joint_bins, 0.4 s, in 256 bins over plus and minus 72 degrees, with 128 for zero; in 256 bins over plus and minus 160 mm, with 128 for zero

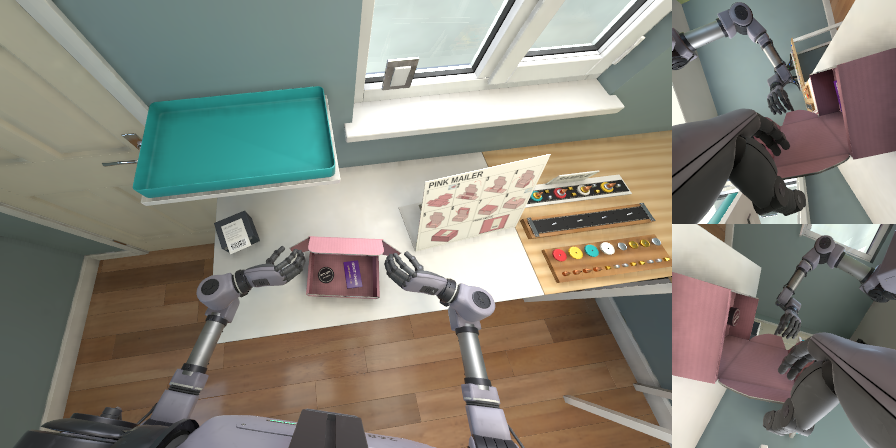R joints -17 19 90 -69 67 6, 389 -158 961, 81 50 -29, -45 86 24, 53, tips 15 11 125, 23 78 125, 5 79 125, -14 80 122, -35 80 110. L joints -26 17 98 -67 57 3, 364 158 961, 88 -37 -28, 31 92 -24, 57, tips 15 -7 124, 23 -79 126, 5 -80 125, -14 -79 122, -35 -80 110. Torso joints 637. Base. Head 7 69. Camera 216 7 1644, 36 4 -93, 12 -99 0

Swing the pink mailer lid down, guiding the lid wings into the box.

125 131 135 135 117 156 132 128 130 128 128 128 128 128 128 128 128 128 128 128 128 128 124 130 135 134 117 155 120 128 125 128 128 128 127 128 129 128 128 128 128 128 128 128 128 128 128 128 128 128
